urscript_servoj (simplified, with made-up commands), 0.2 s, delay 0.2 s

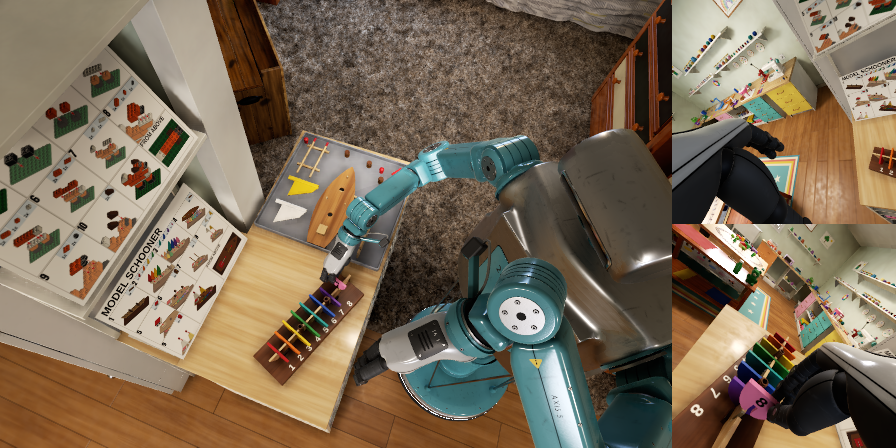R joints 2 41 -13 111 45 -51 -8, 434 -262 137, 12 7 -99, 86 49 14, 1, tips 15 40 124, 21 55 125, 5 56 125. L joints 121 16 -61 84 77 -115 63, 448 71 670, 0 0 -100, -100 0 0, 96, tips 15 12 123, 21 -106 124, 4 -106 125. Torso joints 402. Base. Camera 568 146 1273, -15 -44 -88, -95 33 0
right: servoj([0.0319, 0.7073, -0.2233, 1.9331, 0.7858, -0.8950, -0.1452])
right: rq_move(252)
right: set_thumb([0.015, 0.040, 0.124])
right: set_index([0.021, 0.055, 0.125])
right: set_middle([0.005, 0.056, 0.125])
left: servoj([2.1148, 0.2818, -1.0620, 1.4724, 1.3510, -2.0091, 1.1021])
left: rq_move(0)
left: set_thumb([0.015, 0.012, 0.123])
left: set_index([0.021, -0.106, 0.124])
left: set_middle([0.004, -0.106, 0.125])
set_torso([0.402])
set_base([0.000, 0.000, 0.0000])

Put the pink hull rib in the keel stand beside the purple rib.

right: servoj([0.0337, 0.6979, -0.2274, 1.9249, 0.7756, -0.8920, -0.1443])
right: rq_move(254)
right: set_thumb([0.016, 0.054, 0.119])
right: set_index([0.020, 0.046, 0.122])
right: set_middle([0.005, 0.051, 0.123])
